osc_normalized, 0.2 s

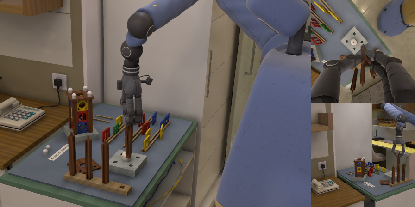R 611 2 247, 1 2 -100, -86 51 0, 9, tips 0 -16 174, 15 17 177, -15 16 177. Base. Camera -287 1128 930, 52 -75 -39, -81 -58 4

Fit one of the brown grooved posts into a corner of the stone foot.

[0.127, -0.249, 0.011, -0.007, 0.002, -0.012, 1.00, 0.000, 0.000, 0.000, 0.000, 0.000, 0.000, 0.000, 0.000, 0.000, 0.000, 0.000, 0.000]
